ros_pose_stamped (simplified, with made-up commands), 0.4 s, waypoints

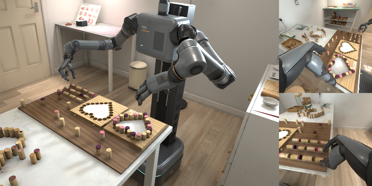R 446 -414 69, -8 57 -82, 99 -3 -12, 19, tips 17 21 124, 26 70 125, 6 44 75, -13 40 67. L 512 329 282, -36 -36 -86, -82 57 10, 96, tips 17 13 122, 29 -106 123, 6 -107 125, -18 -107 121. Base. Camera 1107 771 675, -67 -58 -47, -68 74 6
right_pose: {position: {x: 0.4457, y: -0.4135, z: 0.0694}, orientation: {x: -0.698, y: -0.650, z: -0.173, w: 0.246}}
right_gripper: {position: 0.0194}
right_thumb: {thumb_x: 0.0172, thumb_y: 0.0214, thumb_z: 0.1236}
right_index: {index_x: 0.0256, index_y: 0.0704, index_z: 0.1248}
right_middle: {middle_x: 0.0056, middle_y: 0.0442, middle_z: 0.0749}
right_ring: {ring_x: -0.0131, ring_y: 0.0402, ring_z: 0.0671}
left_pose: {position: {x: 0.5120, y: 0.3288, z: 0.2818}, orientation: {x: 0.459, y: -0.849, z: 0.075, w: 0.251}}
left_gripper: {position: 0.0960}
left_thumb: {thumb_x: 0.0169, thumb_y: 0.0127, thumb_z: 0.1219}
left_index: {index_x: 0.0291, index_y: -0.1060, index_z: 0.1235}
left_middle: {middle_x: 0.0056, middle_y: -0.1069, middle_z: 0.1246}
left_ring: {ring_x: -0.0180, ring_y: -0.1070, ring_z: 0.1210}
base: {forward: 0.0000, left: 0.0000, turn_left: 0.000}

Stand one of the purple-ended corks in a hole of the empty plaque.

right_pose: {position: {x: 0.4451, y: -0.4128, z: 0.0487}, orientation: {x: -0.696, y: -0.651, z: -0.173, w: 0.248}}
right_gripper: {position: 0.0192}
right_thumb: {thumb_x: 0.0171, thumb_y: 0.0210, thumb_z: 0.1235}
right_index: {index_x: 0.0255, index_y: 0.0705, index_z: 0.1248}
right_middle: {middle_x: 0.0056, middle_y: 0.0443, middle_z: 0.0749}
right_ring: {ring_x: -0.0131, ring_y: 0.0402, ring_z: 0.0672}
left_pose: {position: {x: 0.5120, y: 0.3287, z: 0.2818}, orientation: {x: 0.459, y: -0.849, z: 0.075, w: 0.251}}
